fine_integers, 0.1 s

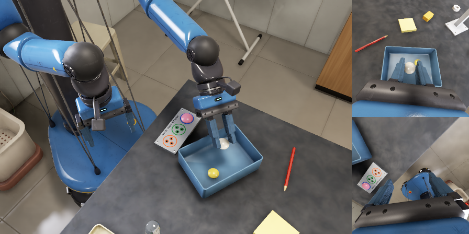R 442 -223 911, 9 0 -100, -51 -86 -4, 94. L 674 -68 895, 59 -38 -72, -54 -84 0, 31. Camera 834 -479 1543, -37 49 -79, 80 60 0
44157,-22342,91132,-30053,8254,-1387,9400,67434,-6758,89527,26175,-7618,10632,3075

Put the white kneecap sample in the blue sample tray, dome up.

44114,-22331,91144,-30048,8253,-1388,9400,68385,-6693,88994,26287,-7525,10624,2253
